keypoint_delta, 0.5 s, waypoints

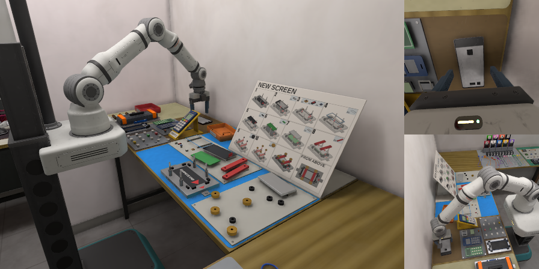R -26 436 1456, 0 100 0, 81 0 59, 88. Base. Camera 1305, -1 37 93, 100 3 0

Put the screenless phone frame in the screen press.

R499535500501500500501500500 B500500500
